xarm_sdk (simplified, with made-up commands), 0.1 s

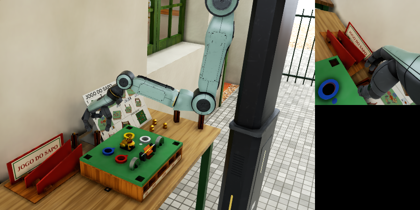R 501 237 177, 0 0 -100, 86 52 0, 62, tips 19 16 148, 31 97 150, 8 97 150, -14 48 80. Base. Camera -390 1083 857, 51 -75 -42, -82 -57 4
arm.set_servo_cartesian([500.7, 236.5, 177.0, 179.8, -0.2, 121.0])
arm.set_gripper_position(454)
arm.move_thumb(19.3, 16.1, 148.2)
arm.move_index(30.6, 96.7, 149.8)
arm.move_middle(8.2, 96.9, 149.7)
arm.move_ring(-13.6, 48.1, 79.9)
base.move(0.0, 0.0, 0.0)

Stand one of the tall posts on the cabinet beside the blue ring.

arm.set_servo_cartesian([531.4, 215.7, 176.5, 179.8, -0.2, 126.0])
arm.set_gripper_position(453)
arm.move_thumb(19.4, 16.6, 148.2)
arm.move_index(30.6, 96.9, 149.8)
arm.move_ring(-13.6, 48.1, 79.6)
